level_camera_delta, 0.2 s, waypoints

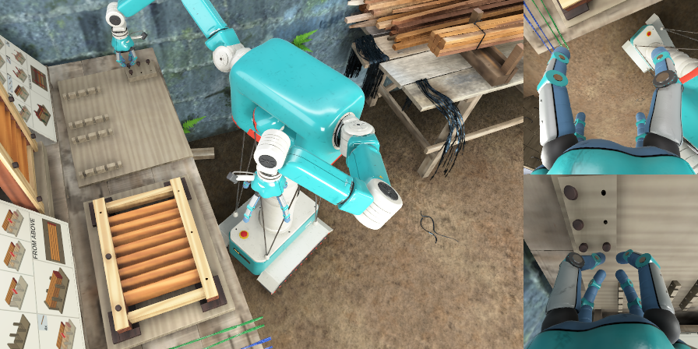R -491 1141 1378, 0 100 -1, -41 -1 -91, 25, tips 0 -19 123, 19 0 123, 0 19 124, -19 0 123. L 65 911 572, 0 100 0, -73 0 68, 126, tips 0 73 123, 73 0 123, 0 -73 123, -73 0 123. Base. Camera 1253, 5 81 58, 100 -6 0

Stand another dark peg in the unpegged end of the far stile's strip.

R500514508501498500499t500500500i500500500m500500500r500500500 L502500500500499500500 B500500500
